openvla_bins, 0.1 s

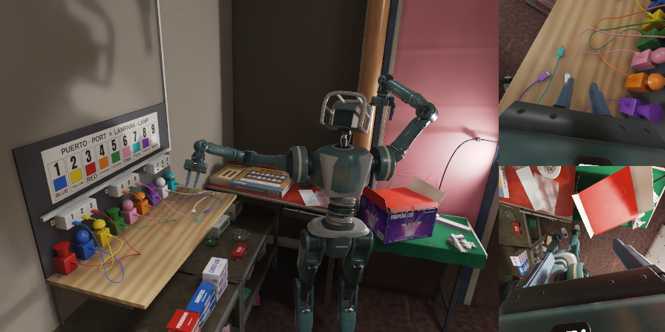R 731 -267 1891, 0 94 35, 100 -1 3, 110. L -294 94 1705, -20 95 -23, -98 -20 5, 30. Base. Camera 827, 0 -94 -35

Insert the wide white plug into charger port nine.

128 128 128 128 128 128 255 130 135 126 128 115 125 69 128 128 128
